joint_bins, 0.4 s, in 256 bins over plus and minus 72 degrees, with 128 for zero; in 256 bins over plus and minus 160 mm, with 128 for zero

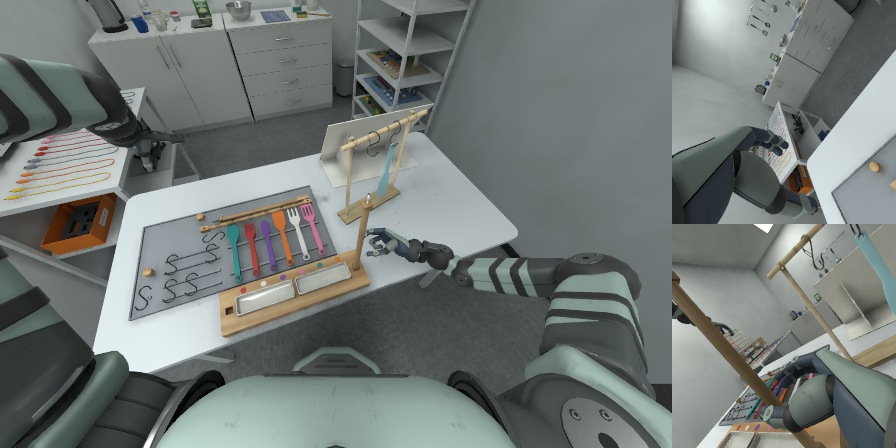R joints 76 51 47 97 -45 -32 -17, 427 -83 161, -36 93 0, 93 36 1, 33, tips 13 16 105, 20 62 105, 5 63 105, -8 33 55. L joints 153 18 -3 95 34 -5 -13, 563 451 352, 2 31 -95, -87 -47 -17, 65, tips 13 0 105, 20 -78 106, 6 -79 106, -8 -34 55. Torso joints 726. Base. Head 0 55. Camera 127 0 698, 57 0 -82, 0 -100 0

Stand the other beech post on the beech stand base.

127 130 129 122 126 122 133 106 128 128 128 128 128 128 128 128 128 128 128 128 128 128 128 128 128 128 128 206 128 128 128 128 128 128 128 128 128 128 128 128 128 128 128 128 128 128
